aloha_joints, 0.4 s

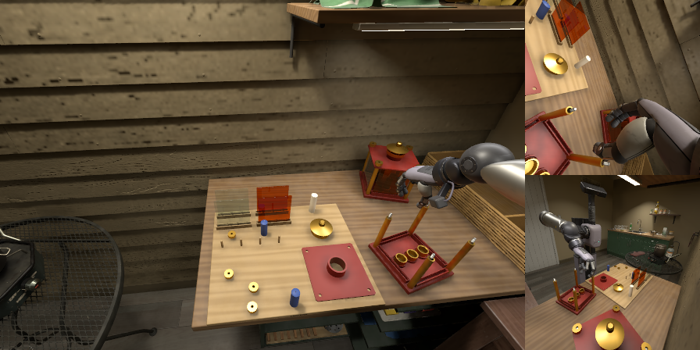R joints 148 61 24 84 -66 -43 -19, 564 -385 186, 8 -21 -97, 94 35 0, 36, tips 12 15 104, 20 63 106, 5 63 105, -8 34 55. Torso joints 738. Base. Camera 140 -1 594, 79 -2 -61, -2 -100 0
[2.577, 1.065, 0.420, 1.458, -1.146, -0.753, -0.328, 0.44, 0.012, 0.015, 0.104, 0.020, 0.063, 0.106, 0.005, 0.063, 0.105, -0.008, 0.034, 0.055, 0.738, 0.000, 0.000, 0.000]

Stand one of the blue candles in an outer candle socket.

[2.576, 1.070, 0.421, 1.454, -1.144, -0.755, -0.334, 0.45, 0.012, 0.015, 0.105, 0.020, 0.063, 0.106, 0.005, 0.063, 0.105, -0.008, 0.034, 0.055, 0.738, 0.014, 0.018, 0.000]
